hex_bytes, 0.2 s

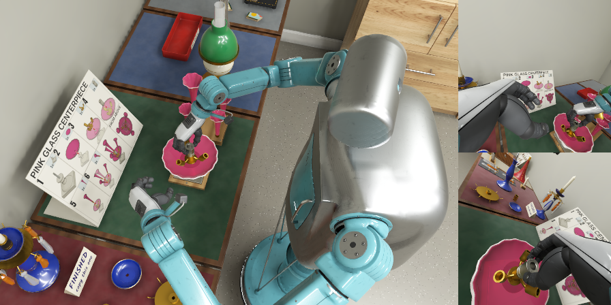R -88 1153 737, 2 100 -3, -83 0 -55, 21, tips 14 26 124, 24 63 126, 7 63 125. L -144 962 492, 29 65 70, 92 0 -38, 40, tips 15 -19 125, 24 -74 126, 6 -75 125. Base. Camera 1308, 3 85 53, 100 -4 0

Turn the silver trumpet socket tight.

7FC80880B7EA7FDCB1EE980C7F680580080080080080080080080080080080080094A800800800800800800800800800800800800
